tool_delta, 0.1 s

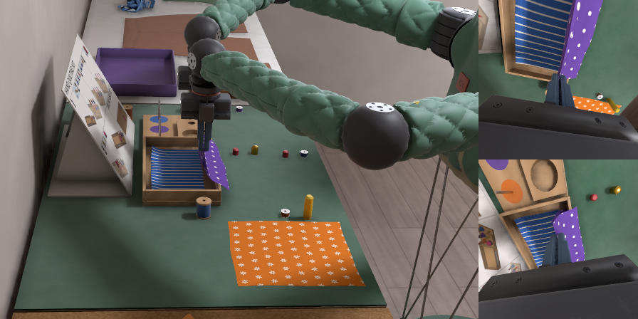R -56 762 1863, 0 100 1, 99 0 11, 2. L -37 761 1675, 0 100 0, 99 0 11, 2. Camera 891, 3 43 90, 100 -6 0

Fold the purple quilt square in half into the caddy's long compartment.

R500486511500500500498 L500486512500500500498
